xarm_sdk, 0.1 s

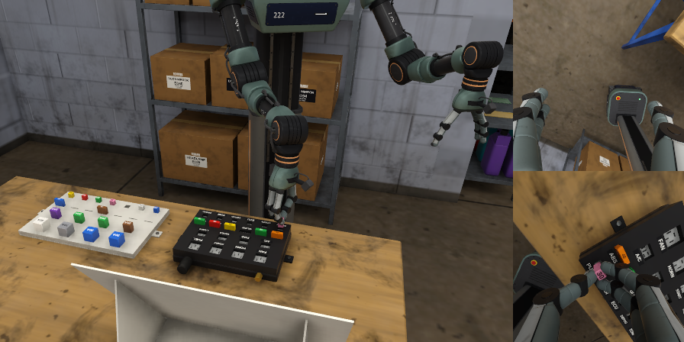R 567 -182 61, 8 -7 -99, 56 -82 10, 1, tips 0 -10 145, 12 11 147, -12 5 145. L 511 354 203, 0 0 -100, 0 -100 0, 126, tips 0 75 145, 12 -74 147, -12 -74 147. Base. Camera 1396 -466 678, -85 22 -48, 24 97 1
right.set_servo_cartesian([566.9, -181.8, 60.6, 174.4, -1.4, 34.5])
right.set_gripper_position(6)
right.move_thumb(0.0, -10.4, 144.7)
right.move_index(11.5, 10.7, 147.0)
right.move_middle(-11.5, 4.6, 145.4)
left.set_servo_cartesian([511.3, 353.7, 203.1, 179.9, 0.1, 0.0])
left.set_gripper_position(850)
left.move_thumb(0.0, 75.2, 145.4)
left.move_index(11.5, -74.1, 146.5)
left.move_middle(-11.5, -74.1, 146.5)
base.move(0.0, 0.0, 0.0)

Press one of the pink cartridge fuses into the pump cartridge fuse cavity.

right.set_servo_cartesian([567.0, -182.3, 60.1, 174.3, -1.6, 34.5])
right.set_gripper_position(0)
right.move_thumb(0.0, -3.5, 142.8)
right.move_index(11.5, -0.3, 143.0)
right.move_middle(-11.5, 3.7, 145.4)
left.set_servo_cartesian([511.2, 353.4, 203.3, 180.0, 0.1, 0.0])
base.move(-0.1, -0.1, 0.0)
